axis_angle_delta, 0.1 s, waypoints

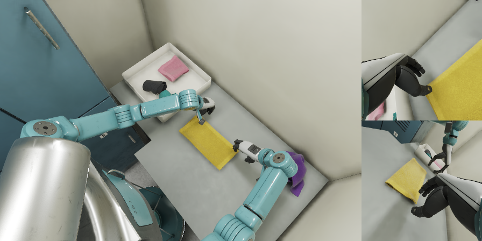R 572 -124 868, 1 10 -100, 3 99 10, 44, tips 15 17 124, 21 77 125, 4 76 125. L 582 120 875, -13 0 -99, -99 0 13, 41, tips 15 -19 125, 21 -74 125, 4 -74 125. Base. Camera 258 -181 1744, 23 37 -90, 76 -64 -7

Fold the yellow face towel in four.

right position: -2.6 1.7 0.6; rotation: 0.37 0.04 0.93 5.3; gripper: 4.5; thumb: 0.0 -0.1 0.0; index: 0.0 0.0 0.0; middle: 0.0 -0.1 0.0
left position: 0.4 0.1 1.6; rotation: -0.03 -0.70 -0.71 3.3; gripper: 4.1; thumb: 0.0 0.0 0.0; index: 0.0 0.0 0.0; middle: 0.0 0.0 0.0
base: 0.1 0.0 0.0
